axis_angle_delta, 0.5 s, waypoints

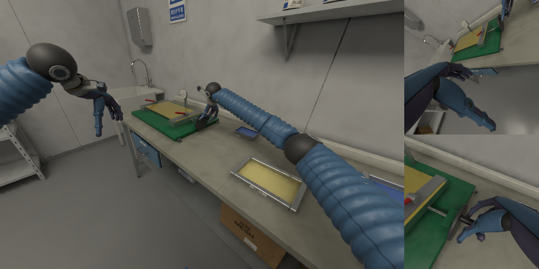R 1039 -16 115, 14 50 -85, 67 -68 -29, 20, tips 15 12 144, 23 76 142, 5 16 86, -10 77 137. L 653 344 254, 0 0 -100, -100 0 0, 116, tips 15 27 139, 23 -111 142, 6 -111 142, -10 -112 137. Camera 163 2 489, 87 -1 -49, -1 -100 0

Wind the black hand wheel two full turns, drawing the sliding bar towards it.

right position: 0.0 0.3 -0.3; rotation: 0.73 0.01 0.68 0.1; gripper: 0.7; thumb: -0.1 1.4 0.0; index: 0.1 -0.8 0.1; middle: 0.1 0.4 -0.7; ring: -0.1 -0.8 0.1
left position: 0.0 0.1 -0.1
